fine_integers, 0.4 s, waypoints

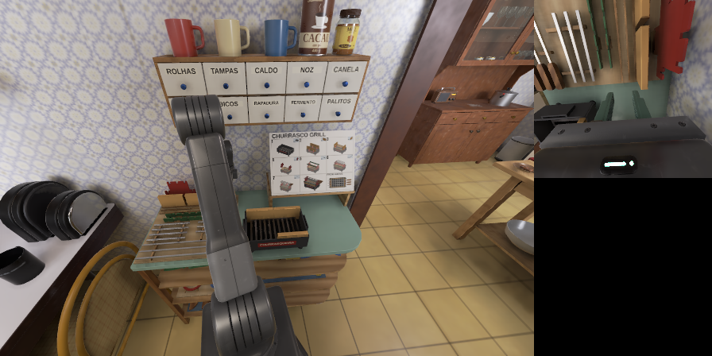R 625 0 148, -1 -1 -100, 99 -15 0, 32. Base. Camera -83 -20 749, 77 -18 -61, -23 -97 0
62541,-10,14815,23776,20513,-139,3249,0,0,0

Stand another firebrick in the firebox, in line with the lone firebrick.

68143,4358,12527,23779,20483,-46,3249,10,19,3
